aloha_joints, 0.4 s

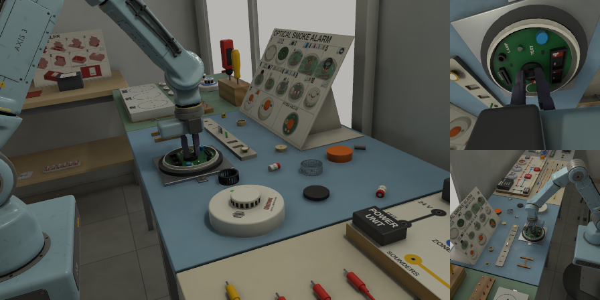R joints -23 28 -9 116 -3 41 88, 487 125 37, 0 0 -100, -100 -1 0, 15. Torso joints 440. Base. Camera 301 -716 384, 28 88 -38, 94 -33 -9
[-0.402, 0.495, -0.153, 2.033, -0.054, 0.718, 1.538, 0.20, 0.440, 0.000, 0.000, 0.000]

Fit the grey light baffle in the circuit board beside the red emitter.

[-0.402, 0.495, -0.154, 2.033, -0.055, 0.719, 1.538, 0.42, 0.440, 0.000, 0.000, 0.000]
